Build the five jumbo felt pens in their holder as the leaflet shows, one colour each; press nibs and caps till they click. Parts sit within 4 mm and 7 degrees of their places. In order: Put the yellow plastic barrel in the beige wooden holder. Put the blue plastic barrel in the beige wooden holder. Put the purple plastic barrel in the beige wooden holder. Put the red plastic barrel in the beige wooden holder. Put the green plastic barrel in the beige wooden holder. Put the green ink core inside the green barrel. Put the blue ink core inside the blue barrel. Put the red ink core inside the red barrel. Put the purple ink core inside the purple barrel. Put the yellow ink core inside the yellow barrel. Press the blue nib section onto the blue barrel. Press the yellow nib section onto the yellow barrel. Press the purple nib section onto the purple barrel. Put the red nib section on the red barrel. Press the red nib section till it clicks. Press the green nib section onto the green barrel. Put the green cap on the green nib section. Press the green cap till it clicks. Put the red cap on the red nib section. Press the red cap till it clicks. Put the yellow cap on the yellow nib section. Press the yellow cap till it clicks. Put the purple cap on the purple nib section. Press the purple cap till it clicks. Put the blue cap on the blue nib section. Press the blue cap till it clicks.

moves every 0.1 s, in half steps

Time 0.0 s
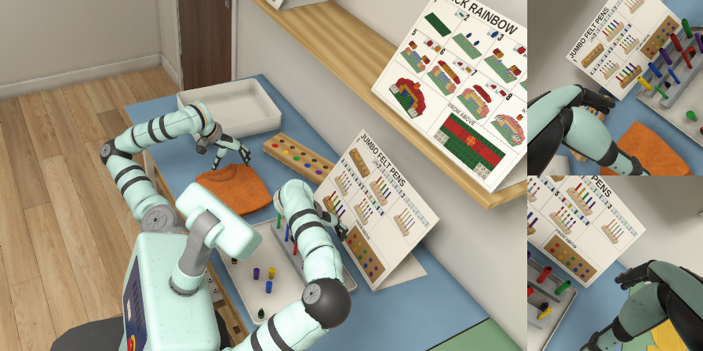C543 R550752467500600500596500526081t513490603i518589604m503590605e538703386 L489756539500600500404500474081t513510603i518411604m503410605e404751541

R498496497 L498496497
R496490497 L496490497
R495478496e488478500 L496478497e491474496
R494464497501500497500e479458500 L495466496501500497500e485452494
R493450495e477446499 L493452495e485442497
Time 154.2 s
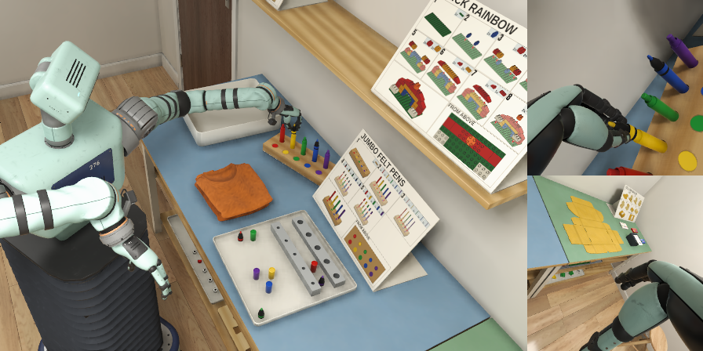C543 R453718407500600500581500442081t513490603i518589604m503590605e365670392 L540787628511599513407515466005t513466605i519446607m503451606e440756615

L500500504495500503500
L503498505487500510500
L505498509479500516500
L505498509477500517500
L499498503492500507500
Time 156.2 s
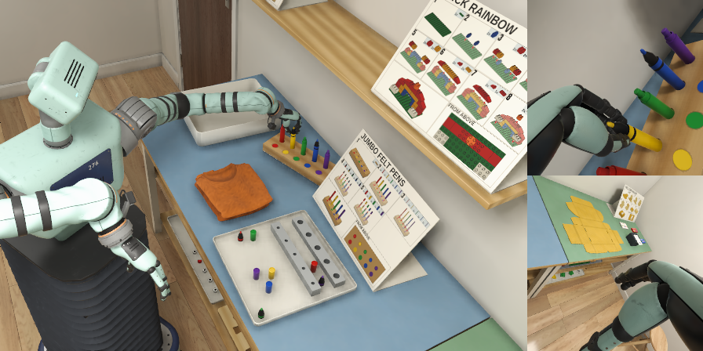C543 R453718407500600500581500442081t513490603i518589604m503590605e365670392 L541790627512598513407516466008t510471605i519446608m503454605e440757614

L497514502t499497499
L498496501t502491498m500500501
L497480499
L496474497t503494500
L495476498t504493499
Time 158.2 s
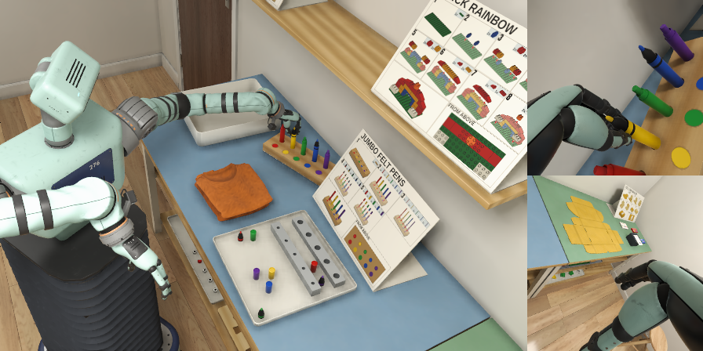C543 R453718407500600500581500442081t513490603i518589604m503590605e365670392 L541791628512598513407515466007t513469606i519444608m503454606e440757614

Lt501500500i500499500
L497494499t501500500i500498500m500498500
L497478499t501501500i500498499m500497500
L498458497t500502500i500498499m500496500
L498436492t500506500i500496499m500495500
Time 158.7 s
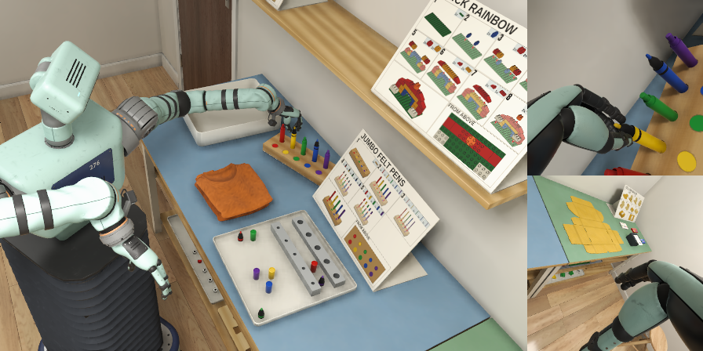C543 R453718407500600500581500442081t513490603i518589604m503590605e365670392 L541785627512598513407515466012t513471606i519442607m503451606e440756615

L498424485500502500500t500509500i499496499m500491500
L501448461501510502500t500511499i499495499m500488500
L506480437499518503500i499498499m500491500
L511502416499524503500i500500499
L511512400499528503500
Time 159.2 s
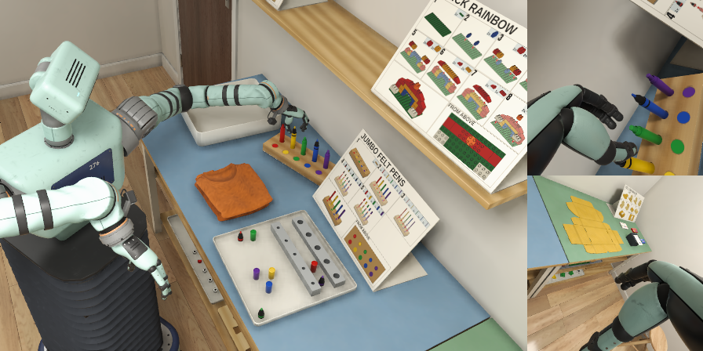C543 R453718407500600500581500442081t513490603i518589604m503590605e365670392 L543778611512599512403514480031t513482605i518438606m503439606e443751616

L511514396497528504500
L509514397498528505500i500501500
L509514397498528505500
L510512394497528504500e538512479
L510512394497528504500t500499500
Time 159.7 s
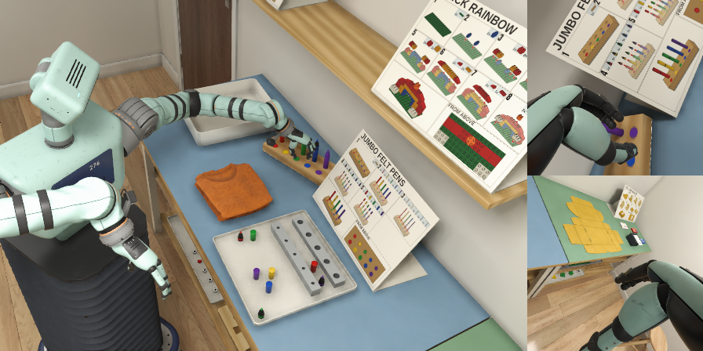C543 R453718407500600500581500442081t513490603i518589604m503590605e365670392 L546783585510599508401510504031t513483605i518439606m503439606e452753612

L511514396497528504500
L511514396497528504500
L510514394497528504500
L510512394497528504500
L511512396497526502500
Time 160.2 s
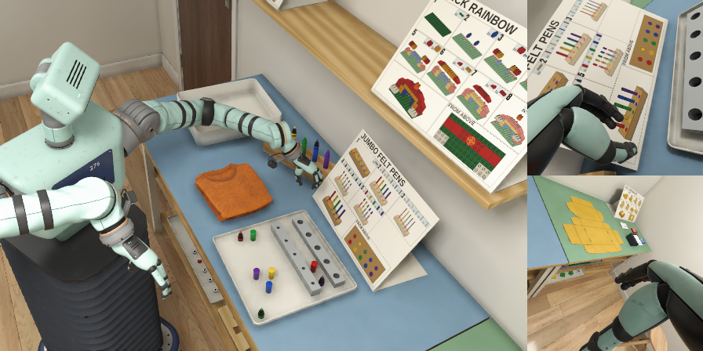C543 R453718407500600500581500442081t513490603i518589604m503590605e365670392 L549788555507600505405506529030t513482605i518439606m503439606e464754603

L513514395497528502500
L513514395497528504500e547526437
L510514394497528504500
L510512394497528504500
L510512394499528503500
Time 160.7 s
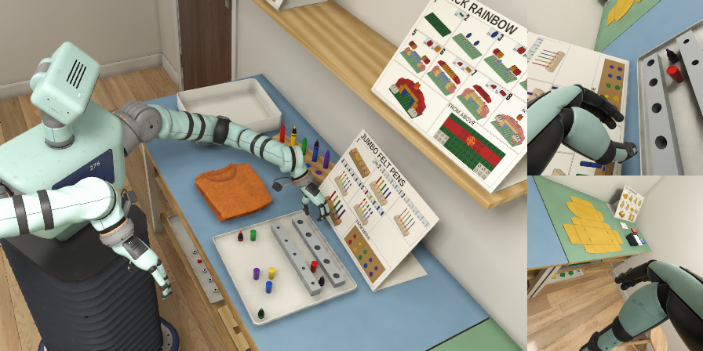C543 R453718407500600500581500442081t513490603i518589604m503590605e365670392 L553793523504600502417502555030t513482605i518439606m503439606e477760587

L512514393498528501500
L512514393497528502500
L511512396497528504500
L509510406499528503500
L506510416499528503500
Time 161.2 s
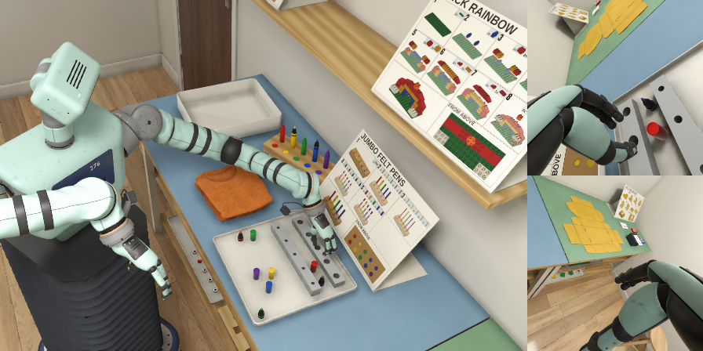C543 R453718407500600500581500442081t513490603i518589604m503590605e364670392 L557798496501600501435500576030t513482605i518439606m503439606e487762564

L504512429498522501500
L504514441498514501500
L504518457
L502520471499502498500
L498512485
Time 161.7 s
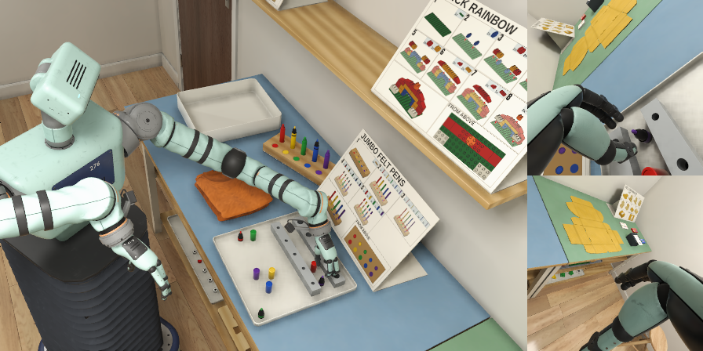C543 R453718407500600500581500442081t513490603i518589604m503590605e364670392 L558803483500600500442500582030t513482605i518439606m503439606e490762549

hold
L497498502
hold
hold
hold
L498506497
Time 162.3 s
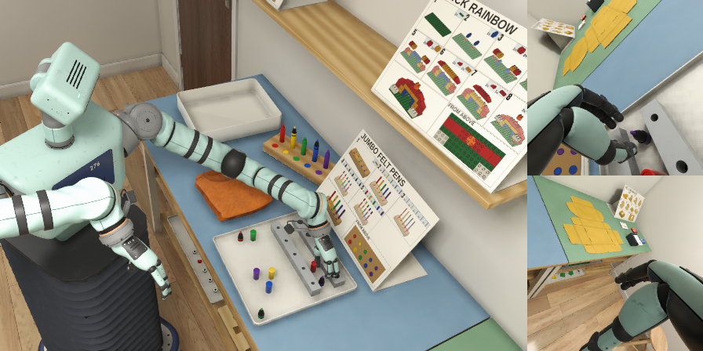C543 R453718407500600500581500442081t513490603i518589604m503590605e364670392 L558804483500600500442500581030t513482605i518439606m503439606e490762549

L499518494
L498526497
L497530499
L498526501
L498520501
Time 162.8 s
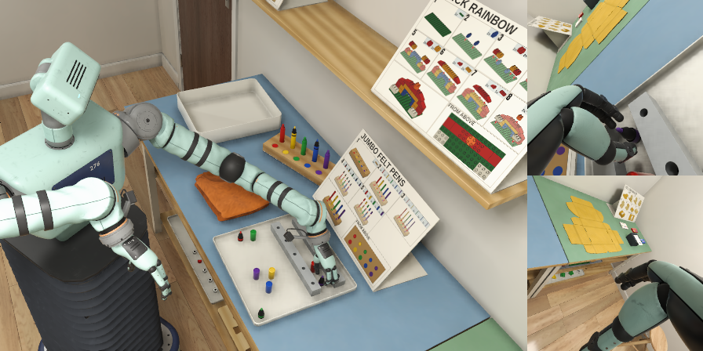C543 R453718407500600500581500442081t513490603i518589604m503590605e364670392 L558811482500600500442500581030t513482605i518439606m503439606e488764546

L497510499
hold
hold
hold
Lt500493501i500504501m500504501
Lt500494501i501504501
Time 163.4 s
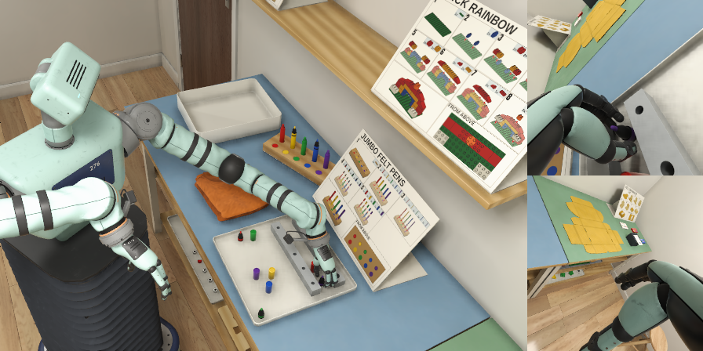C543 R453718407500600500581500442081t513490603i518589604m503590605e364670392 L558813482500600500442500581028t513481605i518440606m503439606e488765546

Lt500493500m500504501
Lt501491499i500504500m500505500
Lt501491499i500505500m500506500
Li499505499m500506499
Li499506499m500506499
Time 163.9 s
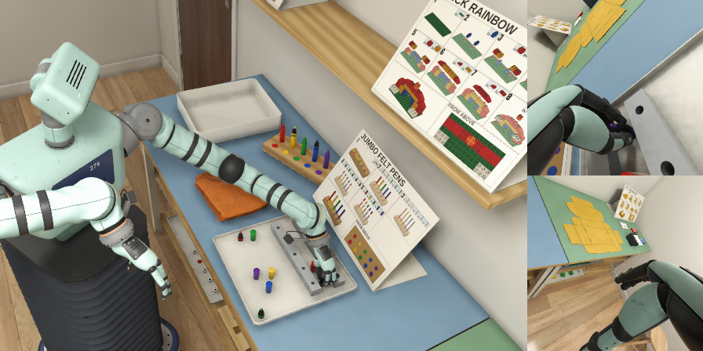C543 R453718407500600500581500442081t513490603i518589604m503590605e364670392 L558813482500600500442500581010t514469605i519446607m503448606e488765546

Lt500494499i499507499m500507498
Lt500491498m500507498
Lt500488496i500507498m500507497
Li500508498m501507497
Lt499488496
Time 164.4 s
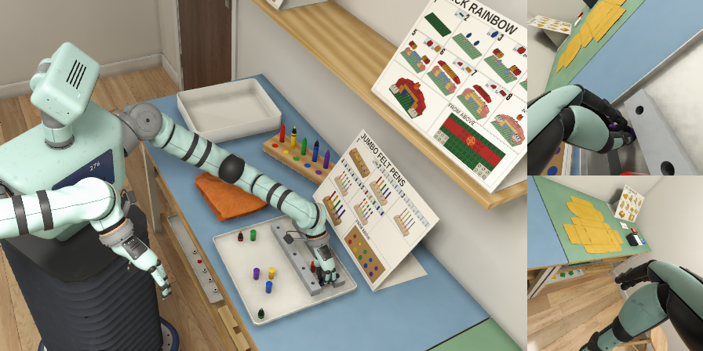C543 R453718407500600500581500442081t513490603i518589604m503590605e364670392 L558813482500600500442500581006t514469605i519449607m503451606e488765546

L498494501t499487496i499507498
L497480502
L497464502
L498458501
L497460499
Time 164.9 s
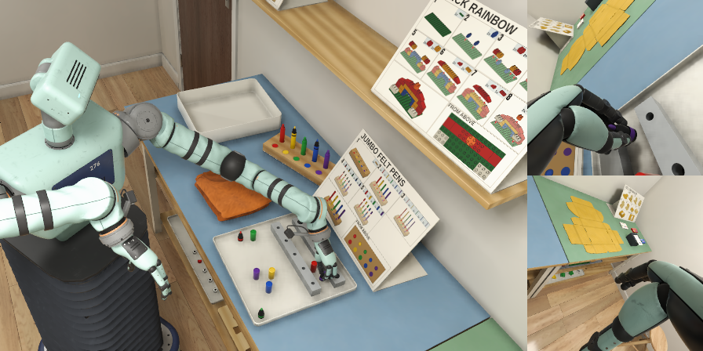C543 R453718407500600500581500442081t513490603i518589604m503590605e364670392 L558806482501600500442500581006t512469605i518449607m504450606e489763548

L497474499
L498490501
hold
hold
L497480506
L494466515500498500500
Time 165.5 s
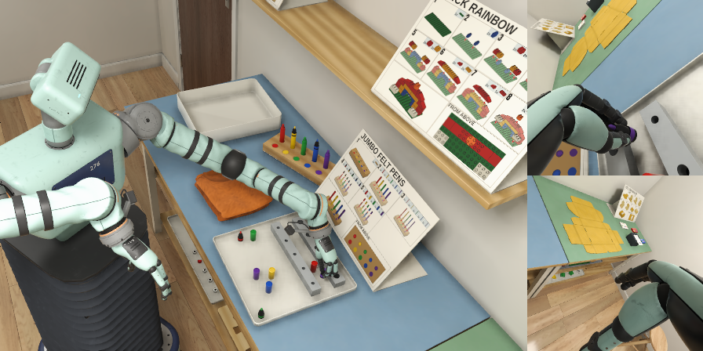C543 R453718407500600500581500442081t513490603i518589604m503590605e364670392 L558803482500600500442500581006t512469605i518449607m504450606e490762549

L491468533500492500500
L489472554499484498500
L486476578501476497500
L484476596501472497500
L485478604501470497500e472500582
